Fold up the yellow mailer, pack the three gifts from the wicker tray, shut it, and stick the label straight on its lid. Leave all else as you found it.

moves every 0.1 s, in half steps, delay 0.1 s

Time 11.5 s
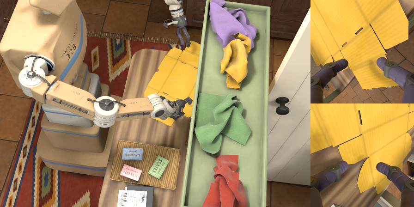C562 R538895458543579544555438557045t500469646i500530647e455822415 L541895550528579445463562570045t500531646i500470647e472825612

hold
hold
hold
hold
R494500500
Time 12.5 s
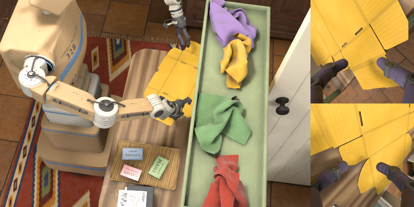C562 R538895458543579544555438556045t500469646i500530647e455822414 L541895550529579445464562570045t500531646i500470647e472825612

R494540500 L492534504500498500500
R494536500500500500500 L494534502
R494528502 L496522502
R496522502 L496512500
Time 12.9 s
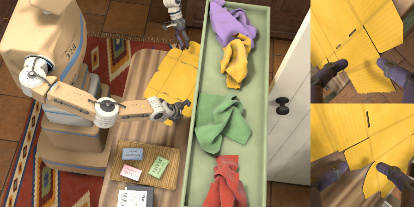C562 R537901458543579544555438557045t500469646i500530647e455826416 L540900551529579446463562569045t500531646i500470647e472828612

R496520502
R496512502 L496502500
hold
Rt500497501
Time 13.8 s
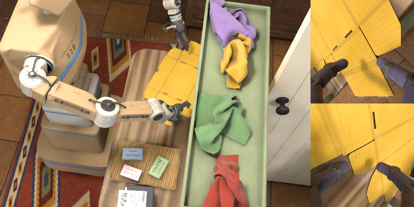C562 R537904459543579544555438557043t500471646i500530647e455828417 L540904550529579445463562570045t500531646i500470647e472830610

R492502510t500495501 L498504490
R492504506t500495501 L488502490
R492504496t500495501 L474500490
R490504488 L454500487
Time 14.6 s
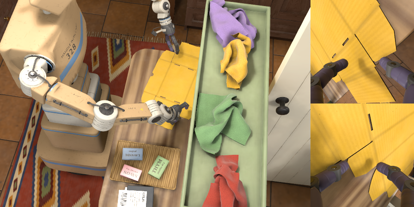C562 R535904456543579544555438557043t500471646i500530647e453828412 L524904546531579448463561570053t500539647i500470647e465832621

R484504474e496490482 L399504446t500491499
R486504476t500492501e494490486 L399506436t500485499
R486504480 L401510428t500479499
R488506484 L413516427t500472498
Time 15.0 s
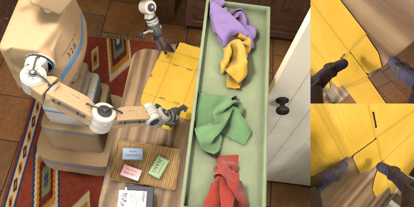C562 R533904453543579544555438557045t500469646i500530647e452826408 L511902545534582453467557575067t500553646i500470647e463831624

R500502500 L508502498498498502500t500475499i500492500
L526502502494496502500t500470499
Lt500477498i500493500
Rt500495500 Lt500504501
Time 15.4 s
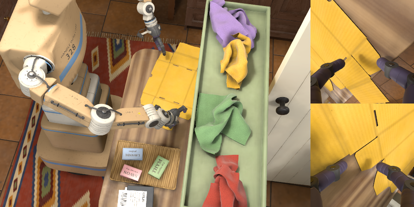C562 R533904452543578545555438556045t500468646i500530647e452826409 L512902543534583455469555578048t500528645i500464647e464830623

Lt500512501
Lt500512501
hold
R496502500t500497501 L506498498t500495500i500505500
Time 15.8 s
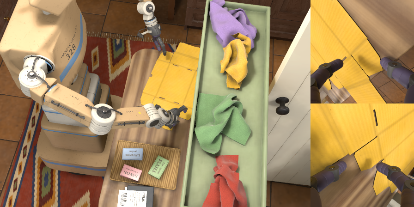C562 R533904452543579544555438557047t500467646i500530647e452826409 L512902544534581453467557575060t500538646i500462647e463831624

R498498500 L538484489498500500500t500495500
R502494500t500498501 L572474483496500502500t500495500i500505500
R506496504t500499500 L590482481496500504500t500500501i500501500
R508500508t500502500 L596494483494498502500t500492499i500512498
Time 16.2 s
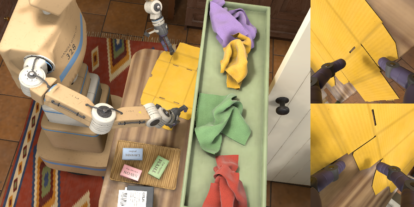C562 R534903453543579544555438556049t500465647i500530647e453826410 L525898541532581451466558574050t500533646i500466647e468830617

R508504510t500504500 L596498485494498502500t500499500i500501500
R506504512t500504500 L594500485494498502500t500490498i500514497
R502506508 L586500485496498502500t500502501i500498501
R500508506t500501499 L572502489496498502500i500497501e536478393
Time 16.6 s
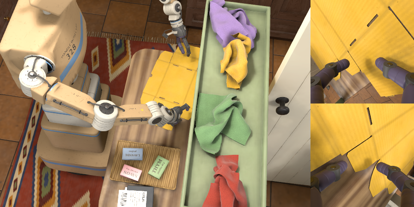C562 R536904455543579544555438557045t500469647i500530647e454827414 L546898538530579447463561570034t500526645i500476645e477828599

R498508504 L560506491496498502500t500505501e526482378
L552502495e512494374
L544500497498494498500i500499500e498516398
Rt500497501 L534494497498496496500e489534436
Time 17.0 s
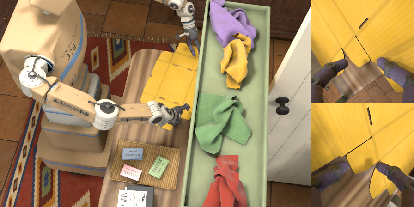C562 R537904455543579544555438557043t500471645i500530647e454827415 L558898537530578445461562568045t500531646i500470647e479827576

L514496494500502498500e488536478
L498502494e494522498
Rt500496501
hold
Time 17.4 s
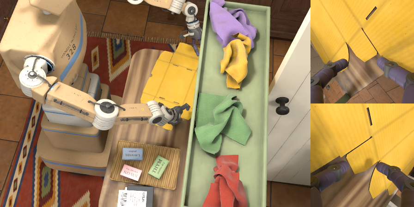C562 R537904455543579544555438557043t500471646i500530647e454827415 L561898535530578445462562568045t500531646i500470647e478832573

Rt500496501
R496504500 L492500502500500500500
Rt500495501 L492500502
hold
hold
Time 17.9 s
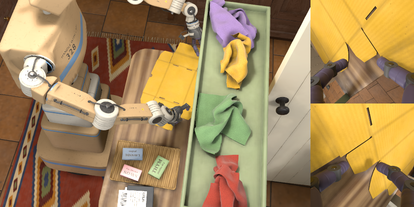C562 R537904455543579544555438557043t500471646i500530647e454827415 L561898535530578445462562568045t500531646i500470647e478832573

Rt500494501
L496500500500498498500
L504500498496488496500e502490492
Rt500493501 L508502496494478496500e504484488
L508506496496474496500e502490490
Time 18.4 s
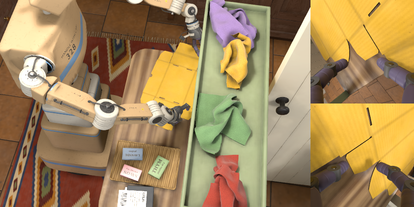C562 R537904455543579544555438557043t500470646i500530647e454827415 L563898535536576446458565563045t500531646i500470647e478831572

L508508496498474496500e502492504
L508508494496474496500e502496522
L508508494496476494500e502504522
R494506498t500493502 L506518496498482496500e496514500
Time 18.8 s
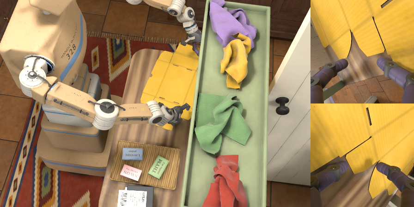C562 R537904455543579544555438557044t500470646i500530647e454827415 L566900534548573451449569552045t500531646i500470647e479831575

R492506498 L500524498498488498500e494518482
R492506502 L492514496498494498500e496512488
R490506506t500492501 L482508494e498508504
R488508504t500492501 L474506496500504500500e500512518
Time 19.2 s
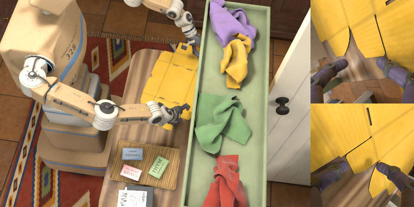C562 R536904456543579544555438557044t500470646i500530647e454827414 L566904533552572453447570548044t500530646i500470647e478834575

R488508498t500492501 L466504497502510502500e497518534
R486506492 L454500497502512502500e489532566
R484506486t500491501 L444498499502512502500t500505501e483534574
R482506484 L434500499500512502500
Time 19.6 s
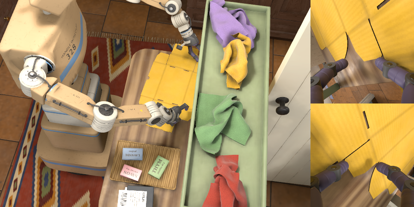C562 R535904455543579544555438557043t500470646i500530647e453827412 L560904532548573452449568553043t500529646i500470647e476839583

R480506482t500491501 L430502497500512502500t500504500
R482506484498500500500t500491501 L434502495500512502500
R484508484t500491501 L440504493502512504500
R486508488 L454504493502512504500
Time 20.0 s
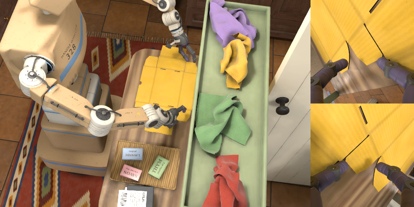C562 R532904452544579544554438557044t500469646i500530647e451826407 L545904532542575449454566559045t500531646i500470647e470846599

R490506490 L472502496500512502500
R496500490 L488498502t500502501
R504492486502500500500 L498486500500504502500
R508484486508502492500t500492501 L488466478502506504500
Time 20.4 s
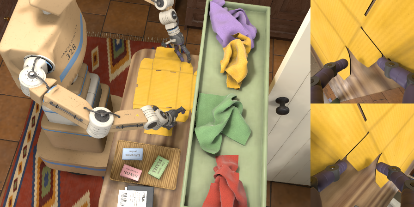C562 R531903450543579544554438557049t500465646i500530647e450826406 L542902532539575447456566562047t500533646i500470647e470845600

R508476490514504486500t500496501 L465456453506510504500t500499500
R508472492516502484500t500504500 L447470429510514504500t500498500
R508474494516502484500t500508499 L439492415512518506500
R504486494 L437502411512520508500
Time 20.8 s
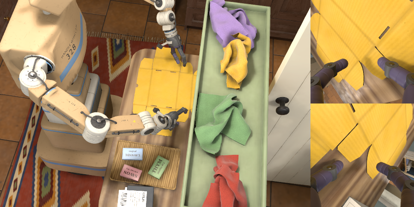C562 R534897448552568551548427548049t500465647i500530647e446828399 L532897517530580448461560570046t500532646i500470647e473842593

L437502411512518508500
L437506411512518506500
Rt500501500 L441512419512518506500
L459532449
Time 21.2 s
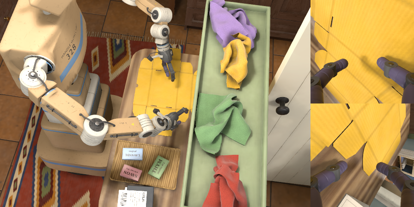C562 R534897447553567552548426547045t500468646i500530647e446828399 L518898498519586452469551580045t500531646i500470647e475840577

L482546478502504502500
L492544494
L496532502
L496522504
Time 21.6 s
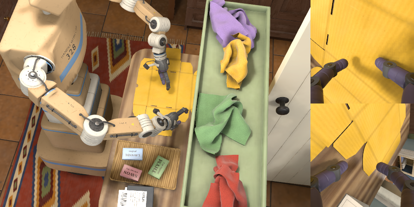C562 R534897447553567552548426547045t500469646i500530647e446828399 L516905495518587453469550581041t500527645i500470647e474843573

L498518500500500500500t500506502
Lt500510503
Lt500512503
Lt500513504
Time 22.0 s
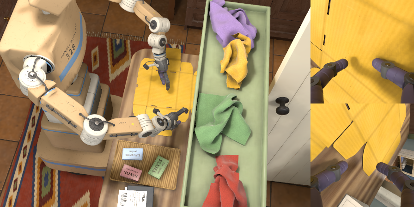C562 R534897447553567552548426547045t500469646i500530647e446828399 L516905496518587454469549581038t500524644i500470647e474843573

Lt500514504
R500500502 L498514500t500516504
R502500504 Lt500517504
Lt500518504
Lt500519504
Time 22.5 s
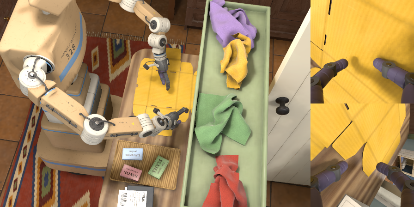C562 R535897448553567552548426547045t500469646i500530647e446828400 L516905496518587454469549581040t500526645i500470647e474843573

Lt500519504
Lt500520503
R500516500 Lt500521503
R502544500500496500500 Lt500522503
R502548506 Lt500522503
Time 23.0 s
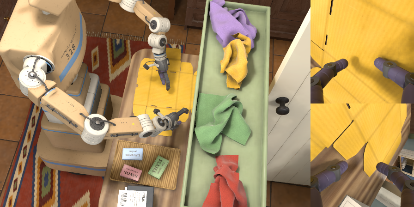C562 R535901448552567552547426548045t500469646i500530647e447831402 L516905495518587454470550581041t500527645i500470647e474842573

R502526512 Lt500523503
R500510516
R500504520
R500498520t500496501
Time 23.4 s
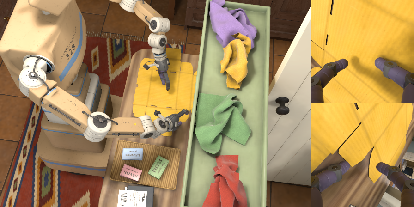C562 R536904450552567553547426548042t500472645i500530647e448833405 L516905495518587454470550581042t500528645i500470647e474842573

R500492516500498500500 Lt500523502
R498488514500496502500t500497501
R496486512
R496486512500496502500
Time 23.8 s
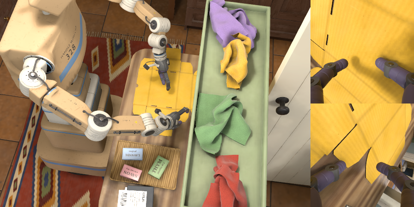C562 R536902451551568552547427550049t500465647i500530647e449831405 L516904495518587454470550581043t500529645i500470647e474842573

R498484512t500503500
R500480516500496502500t500504500
R498478518500496502500t500506499
R500474526500494502500t500507499
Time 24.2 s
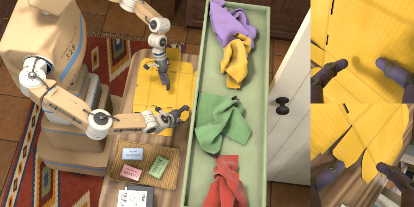C562 R536898452549570552547428552050t500464647i500530647e450828405 L516904495518587454470550581043t500529645i500470647e474842573

R500472532500494502500t500508499
R501474536500494502500t500506499 Lt500518502
R503474534500492502500t500500499
R503478538500492500500t500498500e516478524
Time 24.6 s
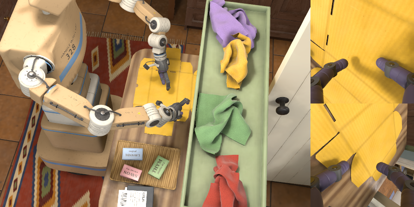C562 R537892459545571555545429555042t500471646i500530647e452824409 L516905495518587454470550581043t500530645i500470647e474842573

R503486542500494500500 Lt500519503
R503496544500494500500 Lt500519503
R501504544
R501512544500498500500
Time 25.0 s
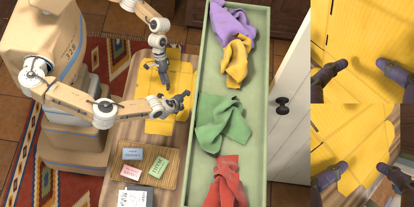C562 R537891468542571557542429557044t500469646i500530647e455823415 L516905495518587454470550581043t500529645i500470647e474842573

R505518546 Lt500518503
R505524544
R501532536
R500538524
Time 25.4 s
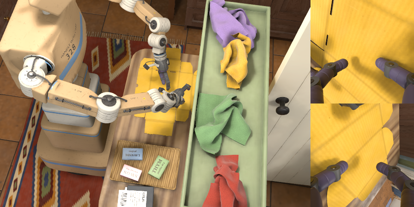C562 R538896477542571557542429557044t500469646i500530647e457827423 L516905495518587454470550581043t500529645i500470647e474842573

R500538518
R500530514
R498514506 Lt500519504
R498490494
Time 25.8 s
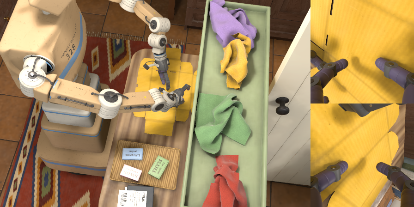C562 R539901480542571557542429557044t500469646i500530647e457830428 L516905495518587454469550581043t500529645i500470647e474842573

R496462478
R493446456 Lt500519503
R489446432
R469464430500500500500
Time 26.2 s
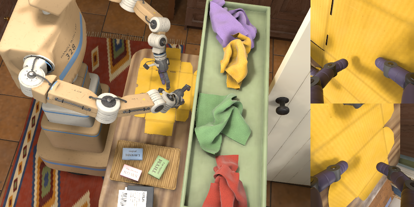C562 R538891471543571556542429557044t500469646i500530647e456824416 L516904495518587454470549581042t500528646i500470647e474842573

R435494453502502500500e459486407
R414512469502506498500
R406518477502506498500
R406518477504506498500 Lt500519502
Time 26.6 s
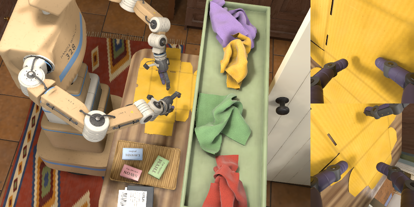C562 R521892463546570555543428555044t500469646i500530647e445824396 L516904495518587454469549581042t500528646i500470647e474842573

R408518477504506500500
R410520477502506500500
R408520477502506500500e437504449
R406518477504506498500e433504453
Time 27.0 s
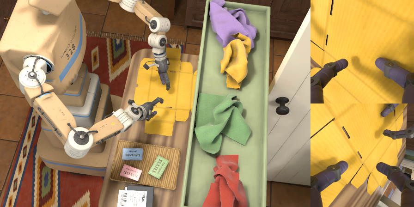C562 R501895457550568553546427551044t500469646i500530647e430827383 L516905495518587454469549581043t500529645i500470647e474842573

R410518479504506498500e431506459
R430516485502504500500
R466508493
R494504500500500500500
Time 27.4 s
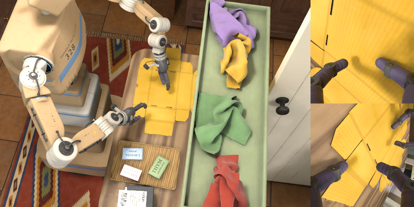C562 R487898453552567553547426548044t500469646i500530647e419828376 L516905495518587454470549581043t500529645i500470647e474842573

hold
Lt500519503
R500514502
R500536504
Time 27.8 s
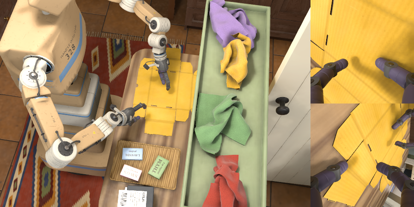C562 R487899453552567553547426548044t500469646i500530647e419828377 L516905495518587454469549581043t500529645i500470647e474842572

R500540506
R502524510
R502510516
R500504522
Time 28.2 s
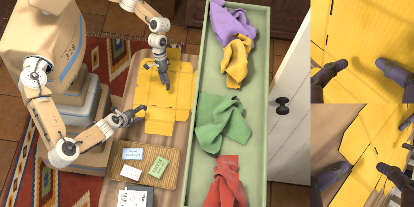C562 R488904455552567553547426548042t500472645i500530647e421832379 L516904495518587454470549581043t500529645i500470647e474842572

R500498520t500496501
R498492516500496500500
R496490514t500498501
R498488512502496502500
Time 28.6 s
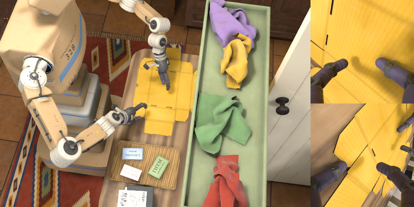C562 R488902457552568552546426550048t500466646i500530647e422831379 L516905495518587454469549582043t500529645i500470647e474842573

R500486510
R500484512500498502500t500504500
R498482516500496502500t500506500
R500478520500496502500
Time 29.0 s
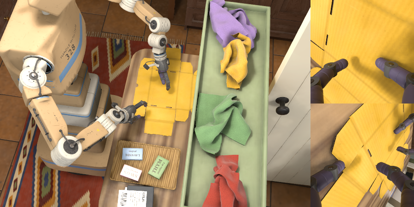C562 R488899458549569553546428551050t500463647i500530647e423829379 L516904495518587454469549582043t500529645i500470647e474842573

R500476524500494502500t500508499
R502472528500494502500t500509499
R503472538500494502500t500510499
R505474546502492502500t500510499
